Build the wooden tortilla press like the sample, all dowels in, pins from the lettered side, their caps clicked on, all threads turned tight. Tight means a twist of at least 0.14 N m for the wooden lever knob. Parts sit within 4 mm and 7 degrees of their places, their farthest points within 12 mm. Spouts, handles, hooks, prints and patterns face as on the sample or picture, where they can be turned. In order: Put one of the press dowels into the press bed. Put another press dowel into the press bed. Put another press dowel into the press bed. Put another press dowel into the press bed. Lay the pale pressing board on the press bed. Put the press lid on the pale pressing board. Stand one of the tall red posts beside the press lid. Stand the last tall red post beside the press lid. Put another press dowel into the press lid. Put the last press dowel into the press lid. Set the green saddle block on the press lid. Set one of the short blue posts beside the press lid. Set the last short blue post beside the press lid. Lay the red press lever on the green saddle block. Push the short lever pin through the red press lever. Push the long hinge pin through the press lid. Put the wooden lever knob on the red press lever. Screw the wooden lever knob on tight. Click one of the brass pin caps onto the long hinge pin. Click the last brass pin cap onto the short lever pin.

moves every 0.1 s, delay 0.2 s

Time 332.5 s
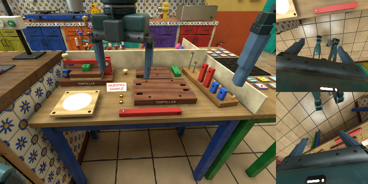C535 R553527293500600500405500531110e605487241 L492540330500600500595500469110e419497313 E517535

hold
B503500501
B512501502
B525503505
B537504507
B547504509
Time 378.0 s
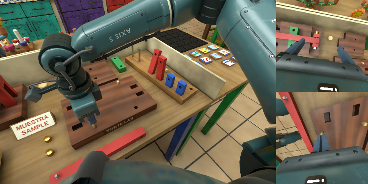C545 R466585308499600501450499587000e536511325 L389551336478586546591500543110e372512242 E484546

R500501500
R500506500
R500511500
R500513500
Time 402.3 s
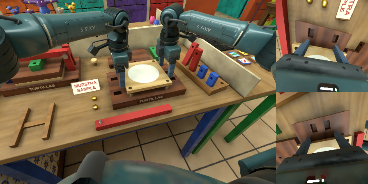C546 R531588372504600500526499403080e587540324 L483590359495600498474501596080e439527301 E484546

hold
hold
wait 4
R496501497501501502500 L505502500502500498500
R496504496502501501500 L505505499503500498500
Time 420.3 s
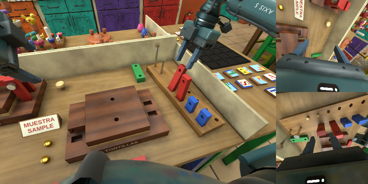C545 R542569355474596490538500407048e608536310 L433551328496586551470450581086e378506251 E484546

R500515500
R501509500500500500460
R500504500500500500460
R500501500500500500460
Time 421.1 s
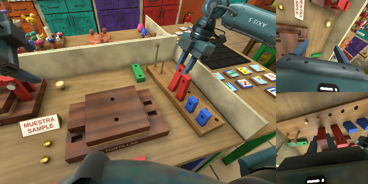C545 R542576355474596490538500407029e609538309 L433551328496586551470450581086e378506251 E484546

R500490500
R499479500
R497471499501497500500e496488503
R494469496502492500500
R487476491505484498500
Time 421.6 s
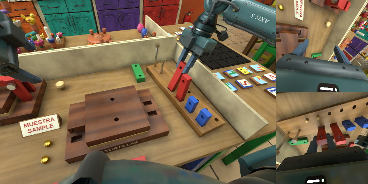C546 R541570355474596490538501408029e607535310 L433551328496586551470450581086e378506251 E484546

R480486486508475497500
R475492482509469497500
R473495481508466497500
R473497480508465497500
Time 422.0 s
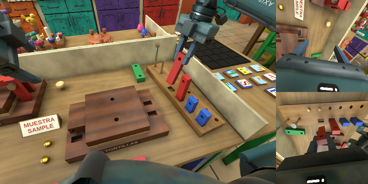C546 R535561350480598492564507423029e603532314 L433551328496586551470450581086e378506251 E484546

R473498480507464497500
R473500480506464496500e478492513
R473503481506465495500
R474506481505466495500
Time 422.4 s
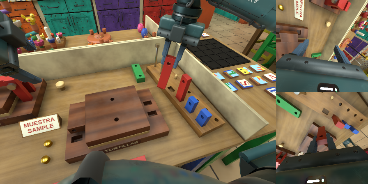C545 R524560343488599495592509462029e596530318 L433551328496586551470450581086e378506251 E484546

R476509482503468495500
R483515487502477497500
R490519492501486498500
R496515496500494499500
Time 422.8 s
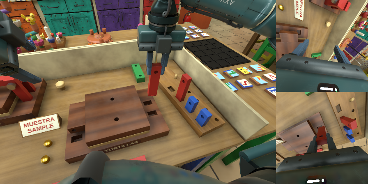C545 R512563334499600499598501518029e584529325 L433550328496586551470450581086e378506251 E484546

R498509499
hold
R500501500
hold
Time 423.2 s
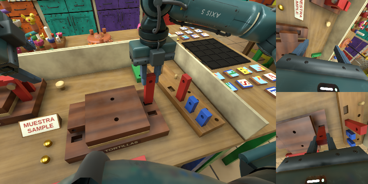C545 R510569332500600500597500526029e582531326 L433550328496586551470450581086e378506251 E484546

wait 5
R500501501501500500500
R500503501
R500506501
R500509500
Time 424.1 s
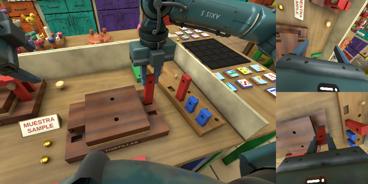C545 R510569333500600501597500526029e583531326 L433550328496586551470450581086e378506251 E484546

R500509500
R500507500
hold
hold
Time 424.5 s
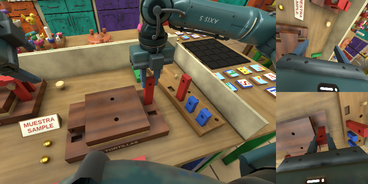C545 R510572333500600501597500526029e583532326 L433550329496586551470450581086e378506252 E484546

R500512499
R501518498
R501522499
R501522499
R501520499
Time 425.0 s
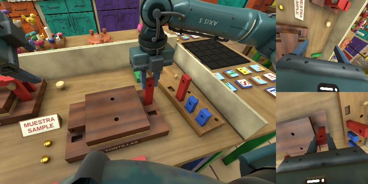C545 R510574333500600502597500526029e583533326 L433551329496586551470450581086e378506252 E484546

R501517499
R501517499
hold
hold
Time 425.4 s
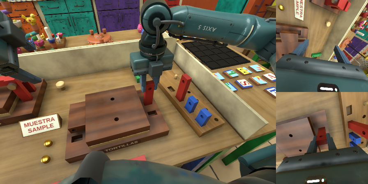C545 R510576333499600502597500526029e584534326 L433550329496586552470450581086e378506252 E484546

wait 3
R500510500
R500505500
R500502500
R500500500500500499513
hold
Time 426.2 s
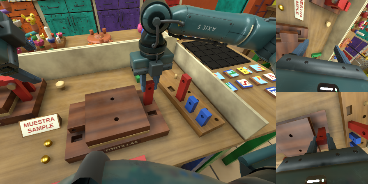C545 R510576333500600501597500525029e583534326 L433550328496586551470450581086e378506251 E484546

R500499500
hold
R500498500
R500489500
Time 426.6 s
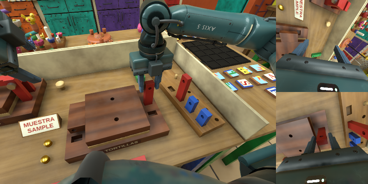C545 R510576333500600501597499525042e583534326 L433550328496586551470450581086e378506251 E484546

R500479501500500500506
R503473501500505501500
R509472502500511500500
R517477504499522500500e513486492
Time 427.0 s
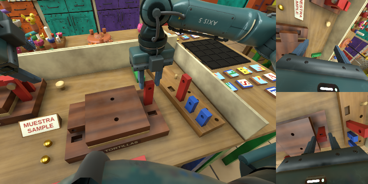C545 R510570333500600501597499525048e583530326 L433550328496586551470450581086e378506251 E484546

R524483506499532500500e522484487
R529488507500537500500e525485484
R530492506500539500500e526491483
R530496506500539500500
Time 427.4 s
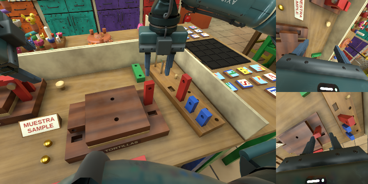C546 R518560335500600501599500487048e591524320 L433550328496586551470450581086e378506251 E484546

R530499507500539500500
R530503507500539500500
R529506506500537500500
R524512505500531499500
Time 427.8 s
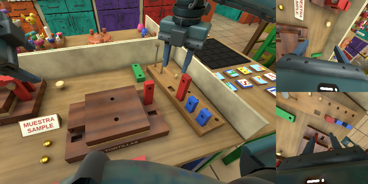C545 R532559337500600501574501433048e602525313 L433550328496586551470450581086e378506251 E484546

R518516504500523499500
R510514502500513500500
R503509501500505500500
R500505500
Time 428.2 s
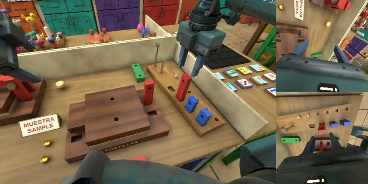C546 R541564339500600501540501408048e608528308 L433550328496586551470450581086e378506251 E484546

hold
hold
hold
hold
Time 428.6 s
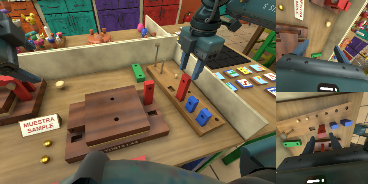C545 R542566339500600501538501408048e608528308 L433550328496586551470450581086e378506251 E484546

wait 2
R500509500
R501517500501500500500
R501520500
R500518499
R500514499
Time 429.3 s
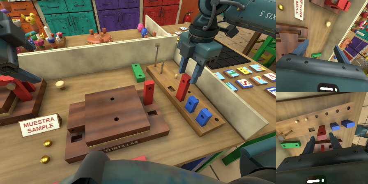C545 R542572339500600502538501407048e609531308 L433550328496586551470450581086e378506251 E484546

R500508500500500500460
R500504500500500500460
R500501500500500500460
R500500500500500500467
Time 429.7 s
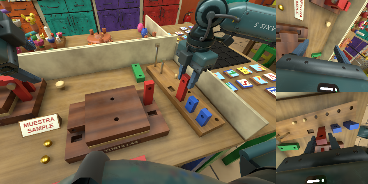C545 R542576339500600502538501408033e609532308 L433550328496586551470450581086e378506251 E484546

hold
hold
R500498500
R500488500
R499478500500499500500e497489501
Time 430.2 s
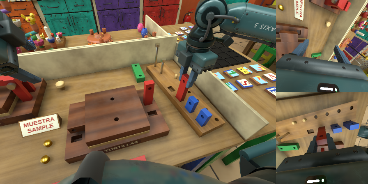C546 R542576339500600502538501408029e609532308 L433550328496586551470450581086e378506251 E484546

R494475497500492500500
R488476492500483500500
R481479488500473500500
R476483484500465499500
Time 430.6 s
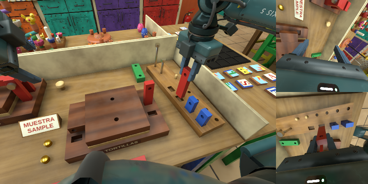C545 R539566338500600502550501413029e607528309 L433550328496586551470450581086e378506251 E484546

R473489483499462499500
R473493482499461500500
R473497482499461501500
R474501483499462500500e481494512
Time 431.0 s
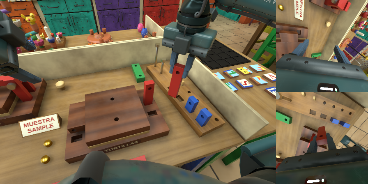C546 R528560330501600501588500453029e599524315 L433550328496586551470450581086e378506251 E484546

R474505483499462500500e479495512
R476508484500464500500e481501512
R481514487500472501500
R488519491499482501500
